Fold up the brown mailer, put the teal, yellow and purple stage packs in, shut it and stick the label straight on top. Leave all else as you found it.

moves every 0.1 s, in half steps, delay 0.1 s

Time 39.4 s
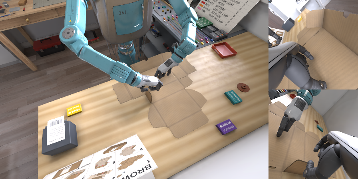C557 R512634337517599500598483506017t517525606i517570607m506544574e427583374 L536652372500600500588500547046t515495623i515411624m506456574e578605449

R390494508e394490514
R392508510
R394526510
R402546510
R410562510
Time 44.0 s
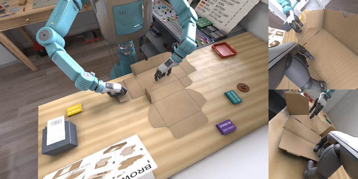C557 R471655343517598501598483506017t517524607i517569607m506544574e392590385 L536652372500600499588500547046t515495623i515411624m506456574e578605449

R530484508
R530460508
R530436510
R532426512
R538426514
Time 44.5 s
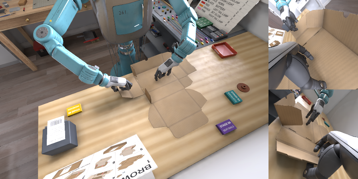C557 R478644346517599501598483506017t517524607i517570607m506544574e392586383 L536652372500600499588500547046t515495623i515411624m506456574e578605449

R546430518
R554436522
R562446526t500500499e526474480
R568456528e534476478
R570466530
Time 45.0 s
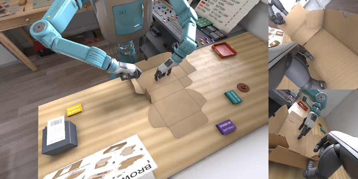C557 R494626353517599501598483506018t517524606i517570607m506544574e398578378 L536652372500600499588500547046t515495623i515411624m506456574e578605449

R570476530
R566488528t500501500
R552494522
R502492498 Li500506500
R456484476500498500500
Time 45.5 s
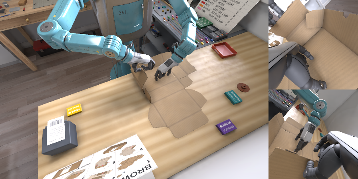C557 R507622359517599501598483506018t517524606i517570607m506544574e407577375 L536652372500600499588500547046t515494623i515411624m506456574e578605449

R462472484500490508500t501501500
R502466506498480518500
R548486522498476524500e576468476
R568514524498478524500t500499500 Li500505501
R550520516498488514500
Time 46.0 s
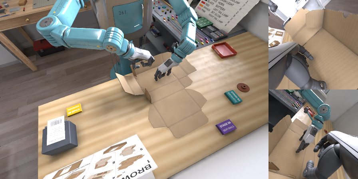C557 R509617361502600501598498521017t517525606i517570607m506544574e416571372 L536652372500600500588500547046t514495623i515411624m506456574e578605449

R520510504498496504500
Li501505501
R500502496500500500500
R502502498
Rt500498504i499504506 Li501505500
Rt501489514i498515515
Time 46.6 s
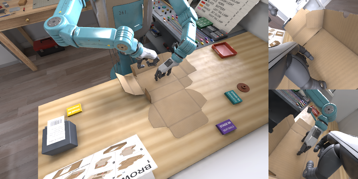C557 R511618362500600500597500523018t517524606i517570607m506544574e419571372 L536652372500600499588500547046t514494623i515411624m506456574e578605449

Rt502476518i498528517
Rt498469513i499530510
Rt498475504
Rt497487499i501509499
Rt499494498
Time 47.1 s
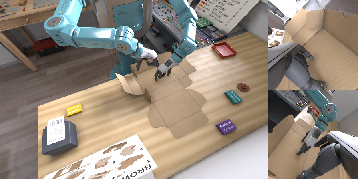C557 R511618362500600500597500523065t517494625i515603624m506544574e419571372 L536652372500600499588500547046t515495623i515411624m506456574e578605449

Rt499497499
R502504498t499505501i500497501 L504522506t501494498i500505496
R512516502t500512501i500493501 L510486512500496500500t501494492i500509487
R524526508t500516501i500488501 L516446518500490502500t502490484i501512484
R528530512t500511500i500489500 L516434530498476502500i501509488
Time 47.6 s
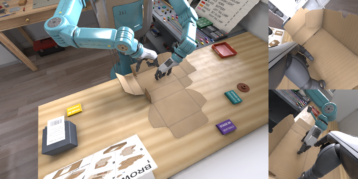C557 R512619362500600500597500523064t515493624i515601625m506544574e420572372 L537651374501600500588499548038t515490621i515417620m506456574e579605450

R526530514t500504500 L512460546498462502500t501492490i502509495
R526532514t500506500i500499500 L510488550498454504500t500494498i500501500
R528532512t500501500i500499500 L508502548498454504500t500490497i501508497m500500498
R526532512 L506506548498454502500t500499500i500503500m500500501
R524534512 L506508550498454502500t500499499m500500501
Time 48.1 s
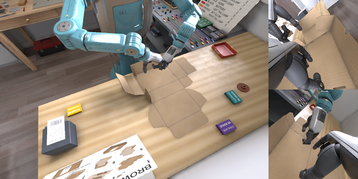C557 R519627365500600500597500523046t515506624i515591626m506544574e427576372 L540642384499600498567502574021t516478607i517427608m506456574e589606465

R522534510 L508508550498454502500t501501500m500500501
R520536510 L508508550498454502500t500499499i500502499
R514540508 L508508550498454502500t501491497i502509496m500500497e500516556
R512540506 L508510556498454502500t500499500i500499500m500500499e498516558
R506542502 L514514568498454502500t500500501i500497501m500500501e498514572
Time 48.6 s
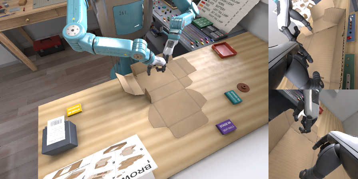C557 R525637368500600500597500523046t516505624i516589626m506544574e432581374 L542644398499600495530505595016t517476605i517433607m506456574e591611481

R502542500 L520518582498460502500i499495502m500500502
R500544500 L528524594500474500500m500500501
R500540500e506514506 L532526594
R500526500 L522518562t500501500
L508508522
